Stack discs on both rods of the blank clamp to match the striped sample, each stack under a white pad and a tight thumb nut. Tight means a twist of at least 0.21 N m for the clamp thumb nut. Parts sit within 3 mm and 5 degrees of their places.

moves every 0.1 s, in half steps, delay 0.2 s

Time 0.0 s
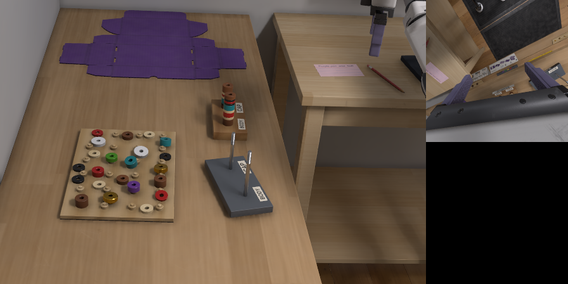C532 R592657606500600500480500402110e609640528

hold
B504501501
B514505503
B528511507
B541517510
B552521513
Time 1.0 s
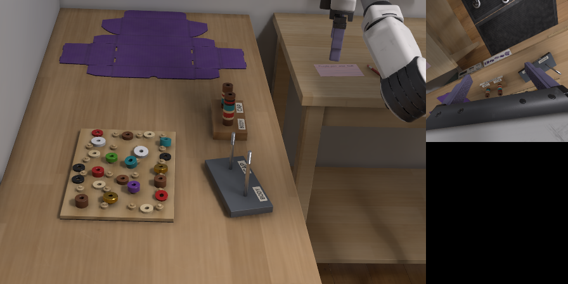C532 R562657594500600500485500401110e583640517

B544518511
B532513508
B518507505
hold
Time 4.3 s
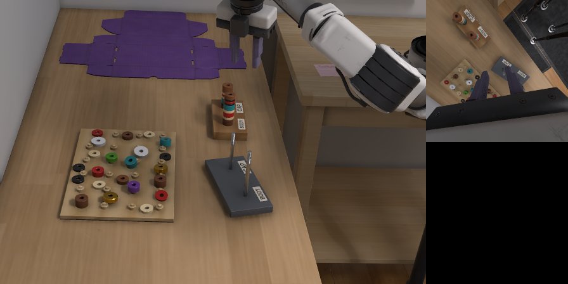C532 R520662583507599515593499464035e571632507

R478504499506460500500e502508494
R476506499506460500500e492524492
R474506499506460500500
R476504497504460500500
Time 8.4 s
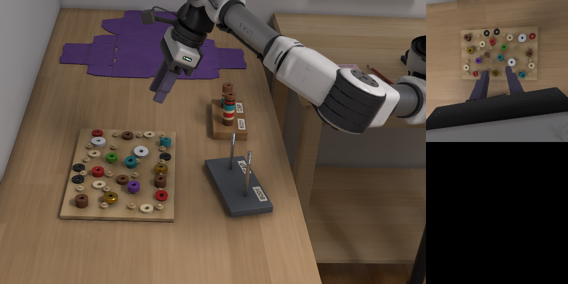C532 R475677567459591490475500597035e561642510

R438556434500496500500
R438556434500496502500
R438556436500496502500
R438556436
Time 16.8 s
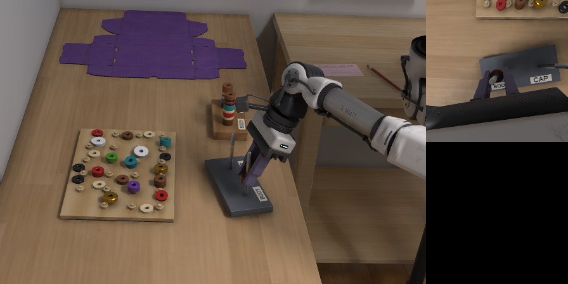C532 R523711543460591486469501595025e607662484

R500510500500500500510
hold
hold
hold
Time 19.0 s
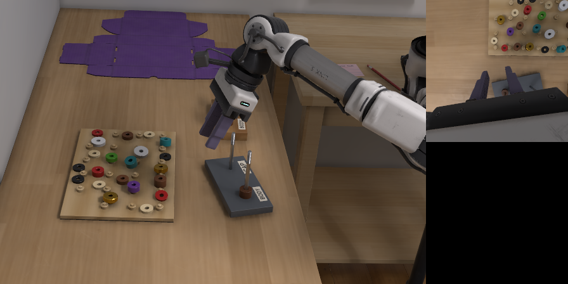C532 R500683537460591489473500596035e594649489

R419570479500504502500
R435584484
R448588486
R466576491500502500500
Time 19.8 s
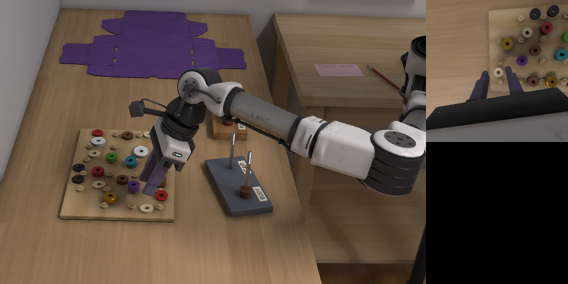C532 R474706530459591491477500597035e578662494

hold
hold
R500512500
R500526498
R500540498498500500500
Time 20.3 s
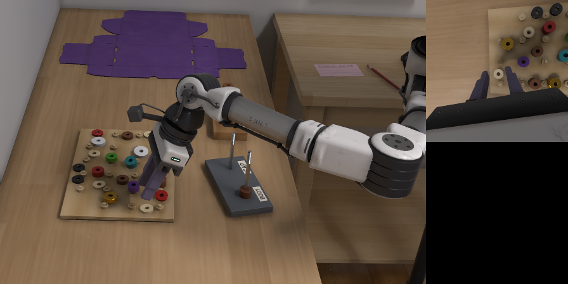C532 R474708530459591491477500597035e577663494

R500544500
R500538502
R500528500
hold
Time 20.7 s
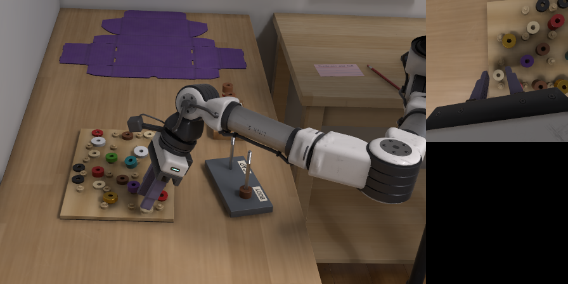C532 R474716529459591490477501597035e577666493

hold
R500500500
R500500500500500500484
hold
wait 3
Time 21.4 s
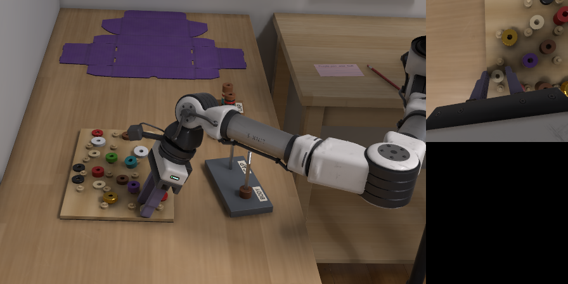C532 R474718529459591490477501597035e577667493

hold
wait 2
R500492500
R500474500
R500458500
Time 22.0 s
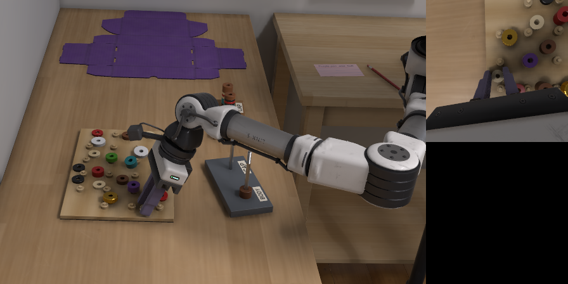C532 R474718529459591490477501597025e577667493

R500454498
R500464498
hold
hold
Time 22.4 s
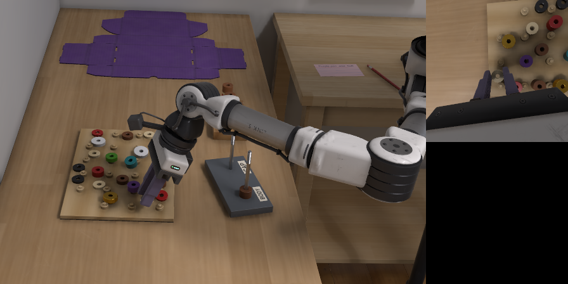C532 R474711529459591490477501597025e577663493

hold
R506478502
R514454504
R530424507
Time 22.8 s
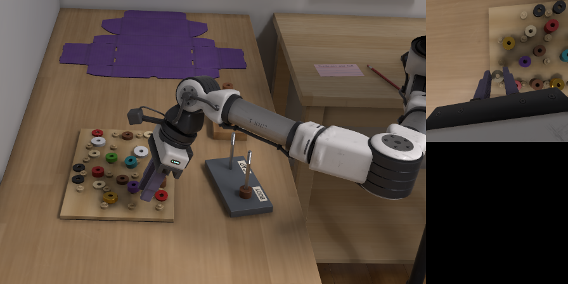C532 R474709529459591490477501597025e577663494

R548414512500498500500
R567416518500496500500e540462487
R585432523500494500500
R599456525502494498500
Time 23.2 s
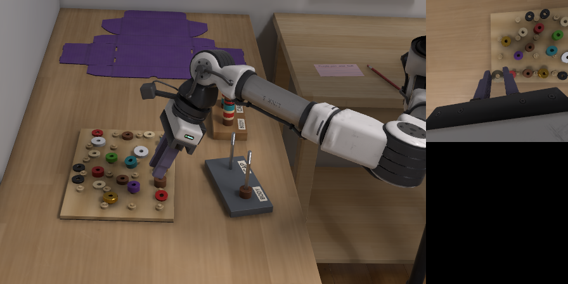C532 R483692532459590489476501597025e583654492

R609476528502494498500
R613494530500494498500
R609502530500494498500
R589504523500494498500
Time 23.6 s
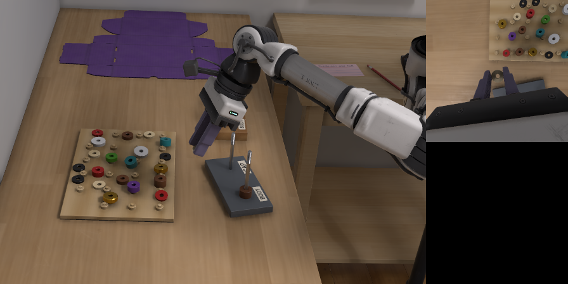C532 R501686537459590488472500596025e593651489

R563502516
R534502509
hold
R502502500
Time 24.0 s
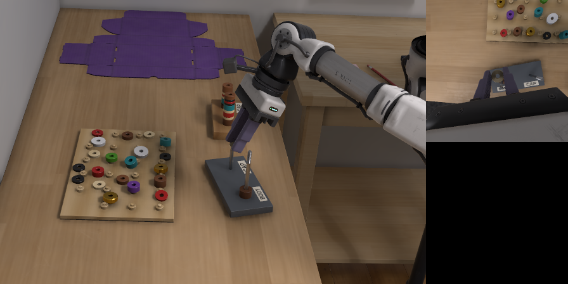C532 R517686541459590487469500595025e604650487

hold
hold
R512502504
R526506509
R530508509
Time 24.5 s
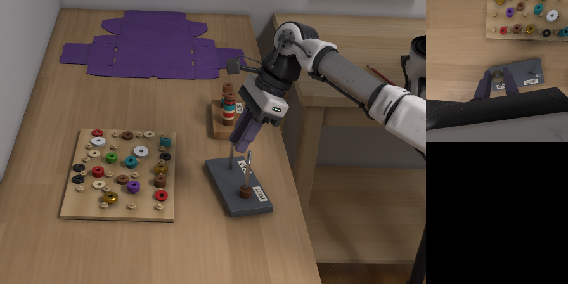C532 R517687541460591487469500595025e605650487

R524510507
R514512504
R506516502
R502524500
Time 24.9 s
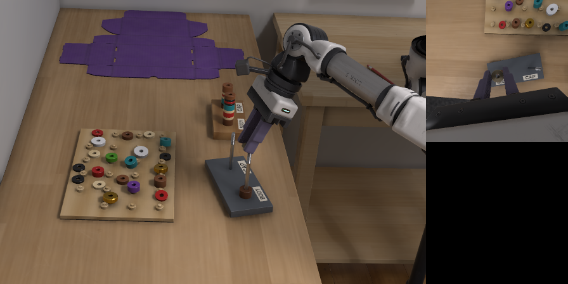C532 R522688543460591487469500595025e607650486

R500534500
R500556500
R500574502
R500586502
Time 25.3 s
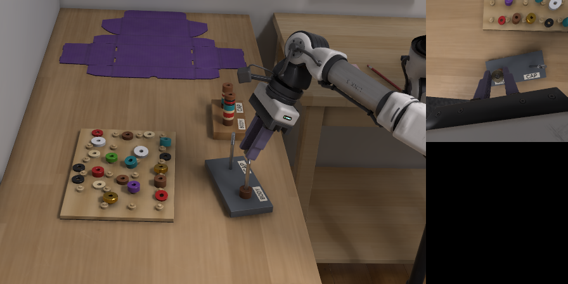C532 R523693543460591487469500595025e608652486

R500584502
R500560500
R502530500500500500515
R500508500502500500510
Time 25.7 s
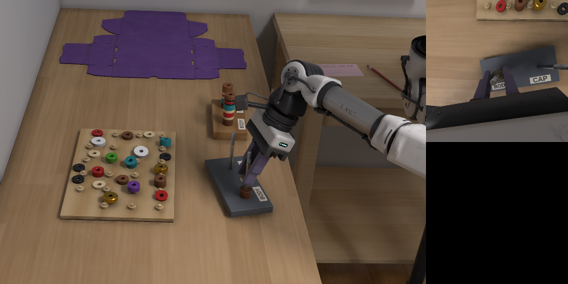C532 R523711543460591486469501595025e607661484

hold
R500502500
hold
hold
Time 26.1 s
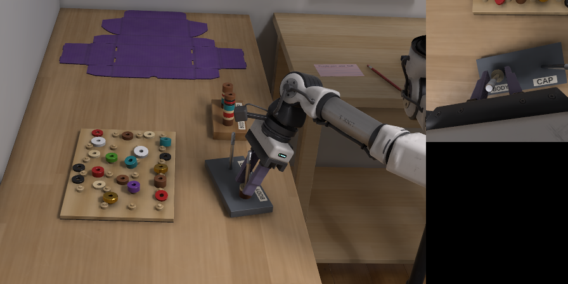C532 R523713543460591487469500595040e608662484

hold
hold
R500478500
R500454500
R500422498498500500500
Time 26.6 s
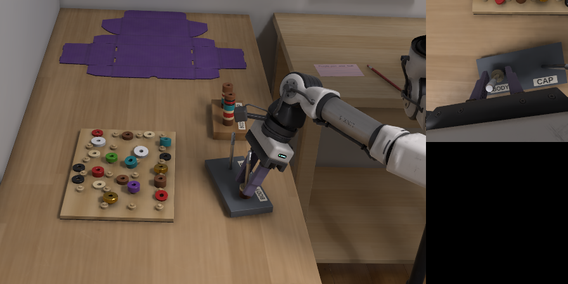C532 R523713543460591487469500595035e608661484

R498402498
R494388500
R484392501
R454422508
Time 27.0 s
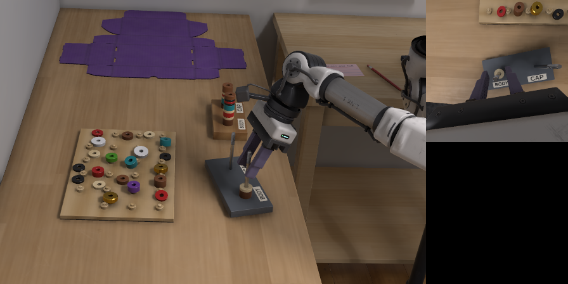C532 R523696543460591487469500595035e608652486

R417456517500502500500
R393486522500504500500
R387498522500504500500e403496531
R387506522500504502500
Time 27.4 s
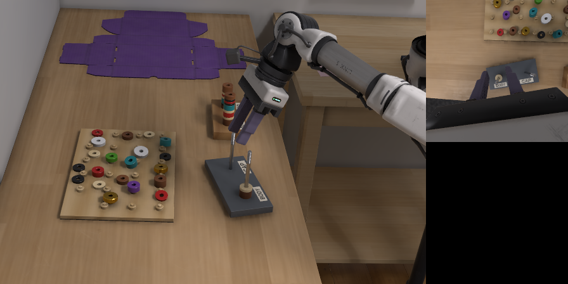C532 R515682545460591487470500595035e600646489

R387514524500504502500
R387522522
R389530522500504502500
R393540522
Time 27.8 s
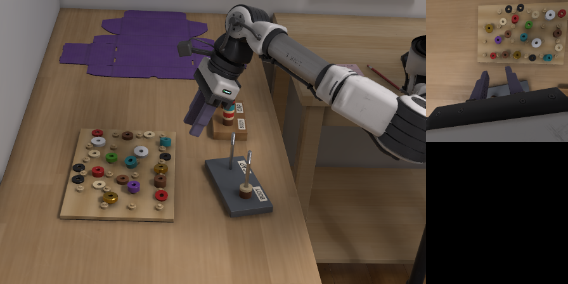C532 R489683550460591489473500596035e576646497

R395548522500504502500
R399556520
R403564519498504502500
R407570517
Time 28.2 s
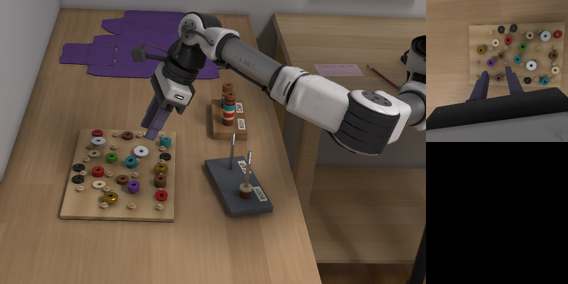C532 R468691554460591490475500597035e561650507

R415572517500504502500
R433560514
R452544508
R474522505
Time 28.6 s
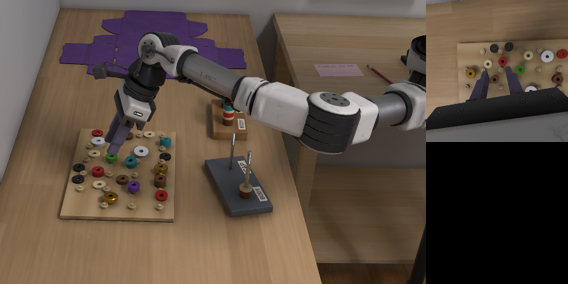C532 R451704557459591491477500597035e550658516

R490512502
hold
hold
hold
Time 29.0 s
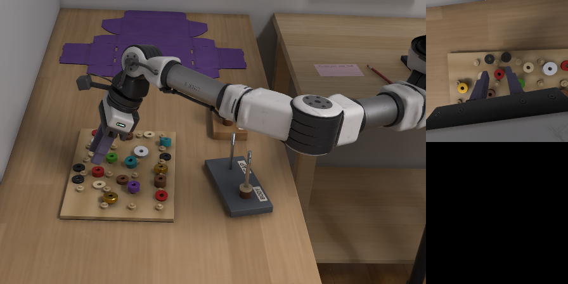C532 R446708558459591491477500597035e548660518

R502520502
R502542502
R502550502498500498500
R500542500
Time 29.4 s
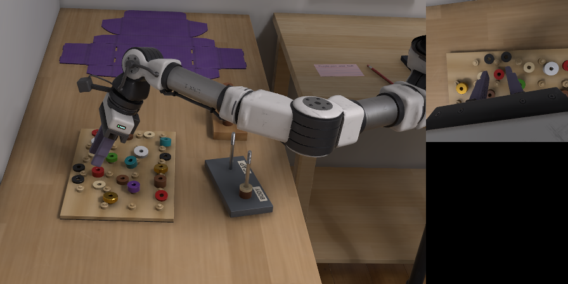C532 R446711558459591490477500597035e548660518

R500524502
hold
hold
R500500500500500500484
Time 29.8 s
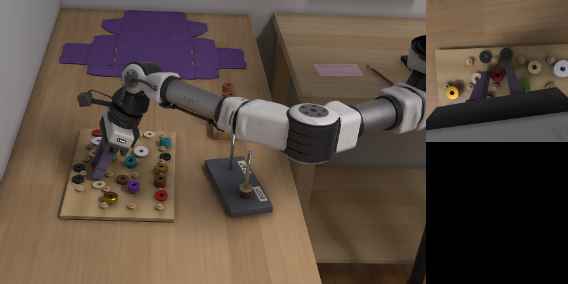C532 R446718558459591490477501597035e547664518

hold
hold
hold
hold
hold
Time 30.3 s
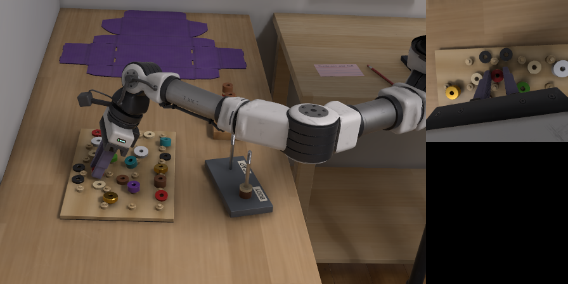C532 R446718559459591490477501597025e547664519

R500496500500500500494
R500480498
R500464498
R500454498
R500458500
R500474502
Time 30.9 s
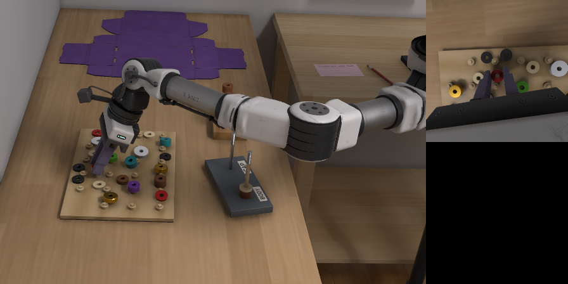C532 R446714558459591490477501597025e548662518

hold
hold
hold
R516488495
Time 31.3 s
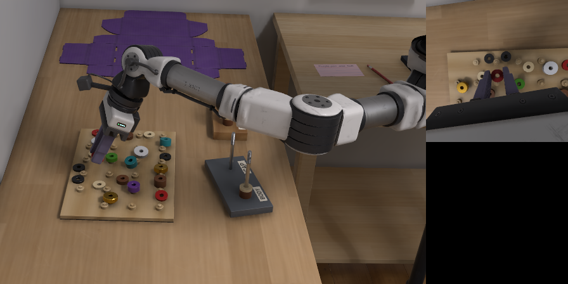C532 R446708559459591490477501597025e548659519

R536472489
R561450484500498500500
R579440481502496500500
R591434477
R595436475500496500500e566470448
